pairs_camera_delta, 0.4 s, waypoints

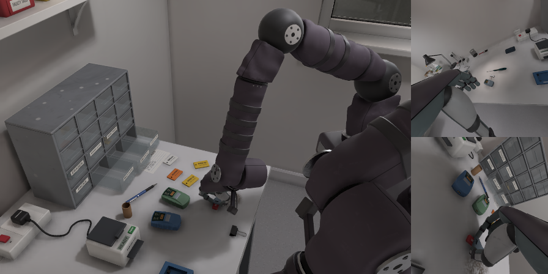R 35 204 1122, 13 56 82, -92 -23 30, 9, tips 15 24 140, 15 61 141, 6 35 73, -9 33 65, -22 33 58. L 58 278 485, 0 80 60, 98 -11 15, 114, tips 15 24 137, 21 -109 141, 4 -109 141, -13 -110 136, -28 -111 118. Camera 1605, 0 -80 -60

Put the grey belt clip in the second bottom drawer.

R: position x=-4 y=-30 z=-20 grip=-9 thumb thumb_x=+0 thumb_y=+4 thumb_z=-1 index index_x=+0 index_y=-5 index_z=-1 middle middle_x=+0 middle_y=+1 middle_z=-1 ring ring_x=+0 ring_y=+0 ring_z=-1 little little_x=+0 little_y=+0 little_z=+0 | L: position x=+0 y=+0 z=+0 rotation rx=-0.1 ry=+0.0 rz=+0.0
